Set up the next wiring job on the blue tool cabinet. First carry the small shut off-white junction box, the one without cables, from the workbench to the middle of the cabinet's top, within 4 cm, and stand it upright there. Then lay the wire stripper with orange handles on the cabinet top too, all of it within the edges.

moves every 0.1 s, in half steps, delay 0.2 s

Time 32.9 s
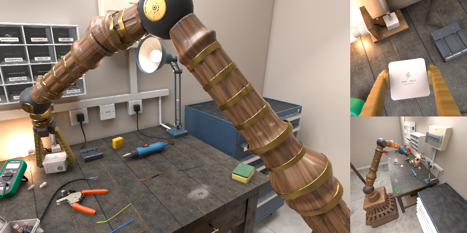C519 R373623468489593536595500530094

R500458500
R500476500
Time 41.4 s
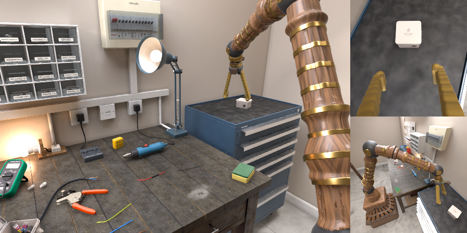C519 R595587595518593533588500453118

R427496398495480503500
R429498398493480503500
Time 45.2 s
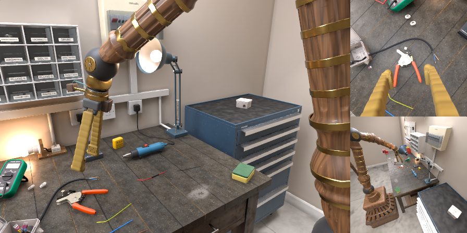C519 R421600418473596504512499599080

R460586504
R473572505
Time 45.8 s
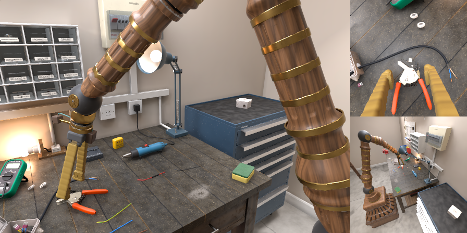C519 R410622418471596503510500599080

hold
R496514501500496500500
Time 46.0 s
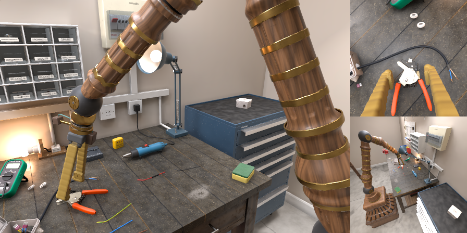C519 R410622418471596503510500599080

R491530504500492500500
R489536504
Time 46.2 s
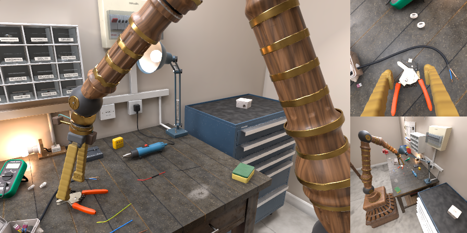C519 R410623418471596503509500600080

R489532502500498500500
R494528501500498500500
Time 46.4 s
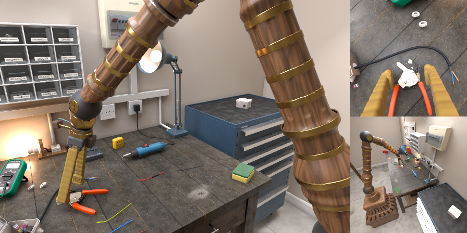C519 R408628418471596502507500600080

R494522499
R496510499
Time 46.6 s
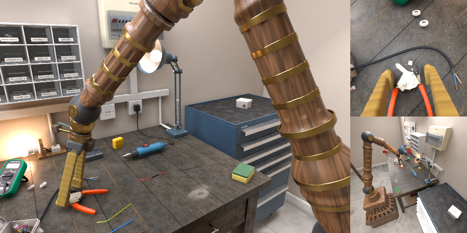C519 R407631418471596502506500600080

hold
R500500500
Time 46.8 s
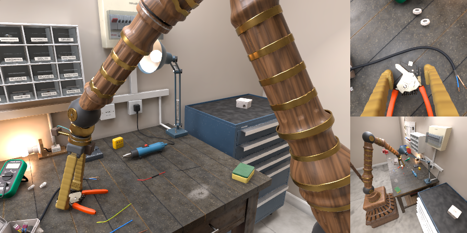C519 R407632418471596502506500600080

R500500500500500500460
R500500500500500500460
R500500500500500500460
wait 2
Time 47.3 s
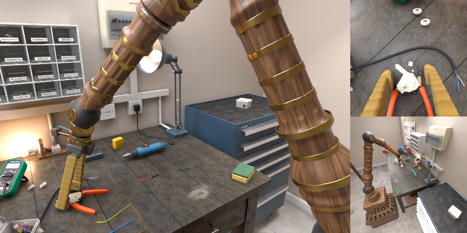C519 R407632418471596502506500600080

R500500500500500500460
R500502500500500500461
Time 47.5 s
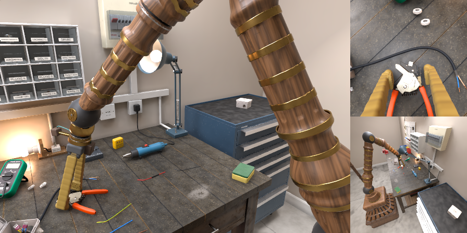C519 R407632418471596502506500600073

hold
hold
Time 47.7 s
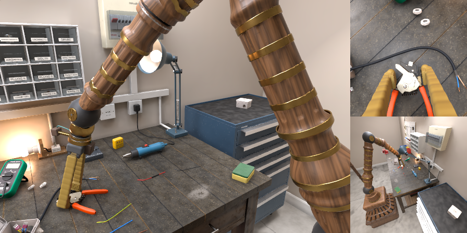C519 R407632418471596502506500600059

hold
hold
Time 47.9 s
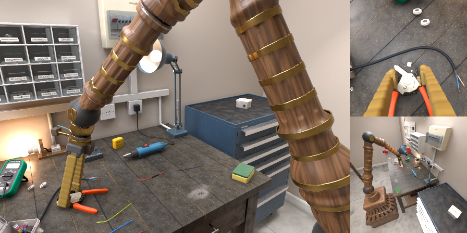C519 R407632418471596502506500600057

hold
hold
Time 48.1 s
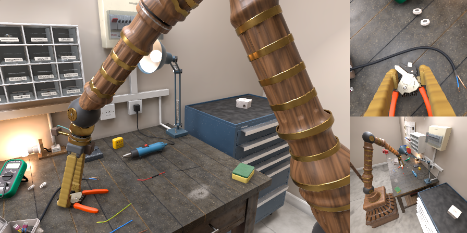C519 R407632418471596502506500600055

hold
R500492500
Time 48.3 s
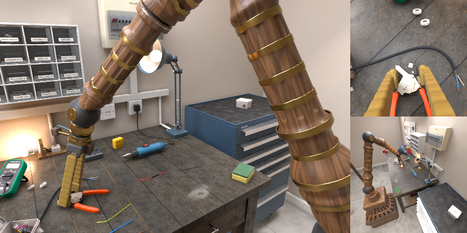C519 R407632418471596502506500600053

R500476500
R500448500
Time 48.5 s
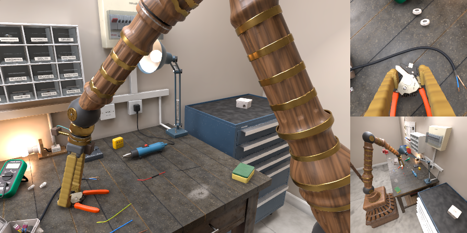C519 R407632418471596502506500600053

R500424500
R500414500
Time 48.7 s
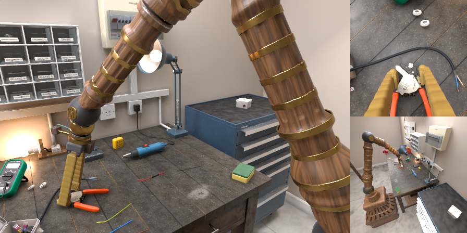C519 R407629418471596502506500600053

R502420500
R500450500
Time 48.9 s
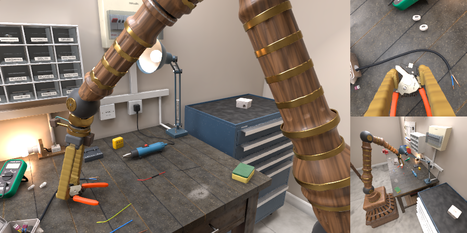C519 R407620418471596502506500600053

hold
hold
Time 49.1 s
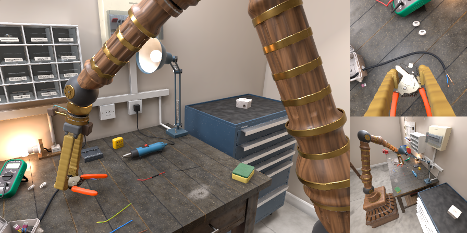C519 R407612418471596502506500600053

hold
R502468500
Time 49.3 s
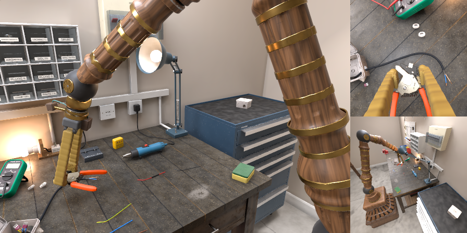C519 R407611418471596502506500600053

R508438500
R536426501500502500500
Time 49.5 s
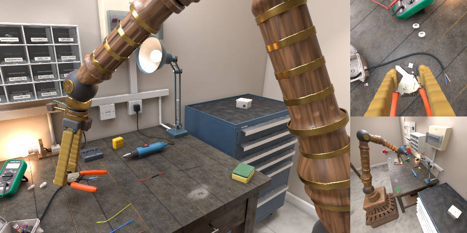C519 R407611418471596502506500600053

R567428503500504500500
R593440504500504500500
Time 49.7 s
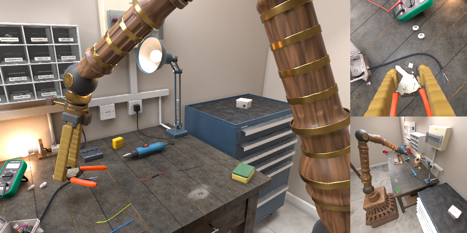C519 R409603418471596502506500600053

R611456508498506498500
R618466511499508496500
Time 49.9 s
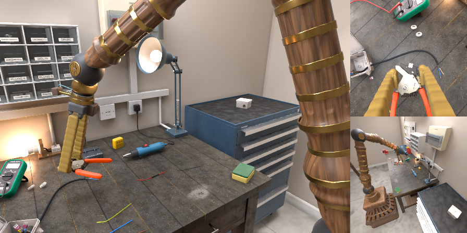C519 R417595419470595502508500600053

R620472514499510494500
R619478518501510494500
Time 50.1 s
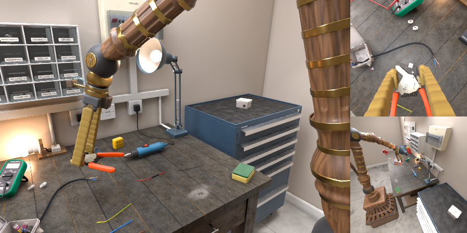C519 R430591420470595503510501599053

R620480522501510496500
R619484526499514494500
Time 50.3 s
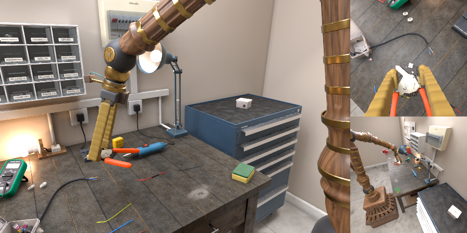C519 R443588422471596504514501599053

R618486530499516494500
R617486536501516494500
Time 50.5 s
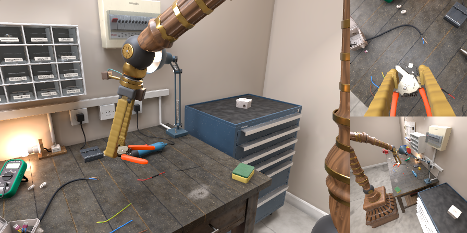C519 R457586424471596505518501598053

R616488542501518494500
R613490549500520492500
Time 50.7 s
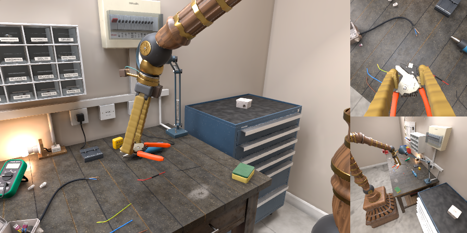C519 R470585428472596506524501597053

R609490557500522492500
R605492564502524492500
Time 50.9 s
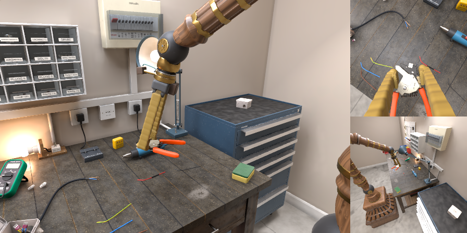C519 R482584433473596507530501595053

R600492573501526494500
R593492584501526494500
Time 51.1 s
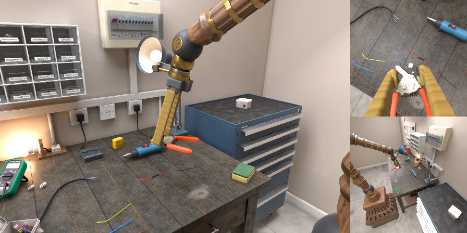C519 R494583439475596509538501593053

R586494591501526494500
R576496597501526494500
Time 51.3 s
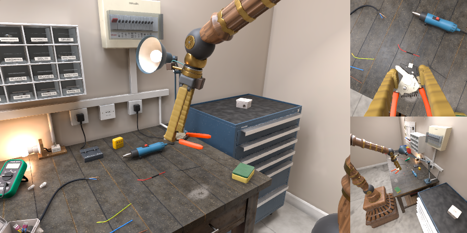C519 R505582447476597510546502589053

R571496602501524494500
R566496607503524496500
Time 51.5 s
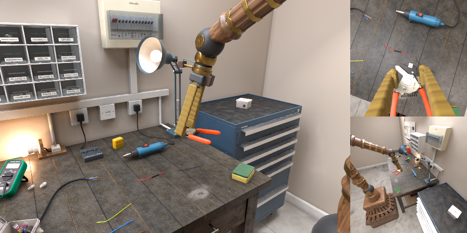C519 R514582457478597512554502584053

R561496610503522496500
R555496611503520496500
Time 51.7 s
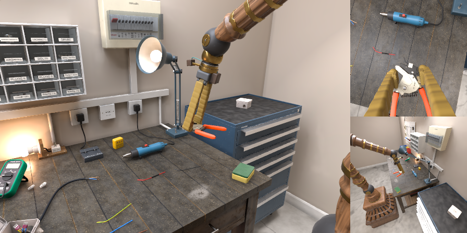C519 R522581469480597513561502579053

R551498614503520496500
R548500616503518496500
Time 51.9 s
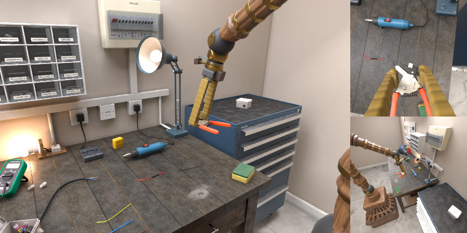C519 R528581481481597515567502574053

R548500618504516499500
R546498617504516499500
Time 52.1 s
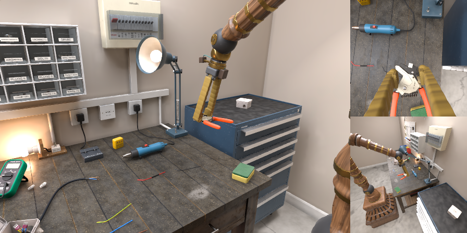C519 R534581493482597517572501569053

R544498617504516499500
R544502617504514499500
